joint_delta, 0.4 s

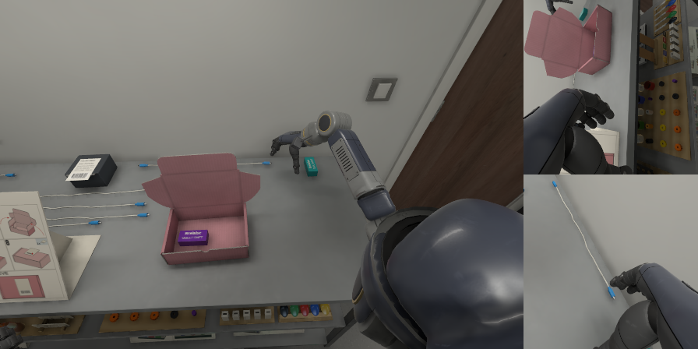R joints 63 50 -47 73 58 -71 -24, 567 -425 990, 7 10 -99, 98 16 8, 96, tips 15 -12 123, 21 101 126, 4 106 126, -13 107 122, -28 105 102. L joints 99 51 -81 102 89 -80 -93, 403 348 982, 42 7 -91, -17 99 0, 67, tips 15 -6 124, 21 -87 125, 4 -87 125, -12 -88 121, -27 -88 109. Torso joints 660. Base. Head -32 45. Camera 102 -43 1523, 60 -37 -71, -53 -85 0

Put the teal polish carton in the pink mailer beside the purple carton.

R469594504322443535606499t500499500i500504498m500500500r500500500l500500500 L500500500501500499501499t500500500i500500500m500500500r500500500l500498500 B500500500
